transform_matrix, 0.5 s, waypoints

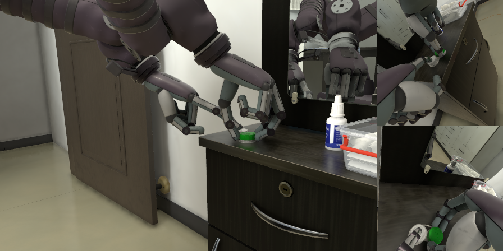R 656 -432 639, 12 4 -99, 48 -88 2, 23, tips 15 22 139, 23 60 140, 6 61 139, -9 32 66, -22 32 59. L 649 -288 603, 3 -6 -100, -42 91 -7, 0, tips 35 -89 105, 35 -161 106, 5 -32 67, -9 -30 61, -22 -30 56. Camera 92 -680 789, 81 54 -21, 55 -84 -4
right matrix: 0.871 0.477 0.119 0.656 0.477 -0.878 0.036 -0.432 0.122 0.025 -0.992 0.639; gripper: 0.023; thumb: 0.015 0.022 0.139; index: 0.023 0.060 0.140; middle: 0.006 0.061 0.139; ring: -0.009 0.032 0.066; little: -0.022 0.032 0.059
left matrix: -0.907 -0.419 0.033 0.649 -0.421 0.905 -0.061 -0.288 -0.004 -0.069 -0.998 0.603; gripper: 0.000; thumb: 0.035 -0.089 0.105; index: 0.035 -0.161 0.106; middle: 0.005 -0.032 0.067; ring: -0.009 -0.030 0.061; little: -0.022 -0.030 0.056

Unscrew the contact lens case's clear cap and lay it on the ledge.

right matrix: 0.813 0.571 0.113 0.662 0.569 -0.821 0.050 -0.436 0.121 0.024 -0.992 0.639; gripper: 0.008; thumb: 0.016 0.040 0.135; index: 0.022 0.053 0.137; middle: 0.006 0.052 0.137; ring: -0.009 0.034 0.060; little: -0.022 0.034 0.054
left matrix: -0.911 -0.413 -0.020 0.644 -0.413 0.908 0.068 -0.281 -0.009 0.070 -0.998 0.578; thumb: 0.035 -0.089 0.106; index: 0.026 -0.094 0.146; ring: -0.008 -0.030 0.062
